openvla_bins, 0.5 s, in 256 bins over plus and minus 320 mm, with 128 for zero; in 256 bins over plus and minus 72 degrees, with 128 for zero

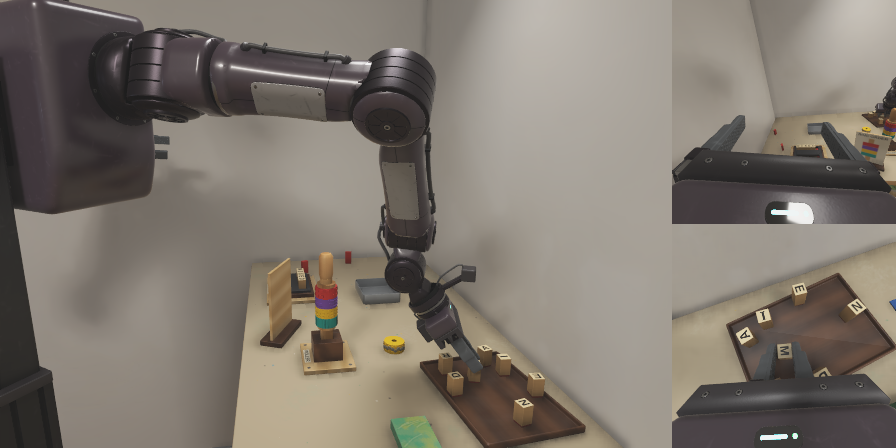R 247 246 832, 60 80 9, -14 22 -96, 22. L -438 -195 1171, 95 0 30, 27 45 -85, 110. Base. Camera 475, 0 -97 -23

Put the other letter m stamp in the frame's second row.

128 124 127 128 128 128 0 128 128 128 128 128 128 255 128 128 128
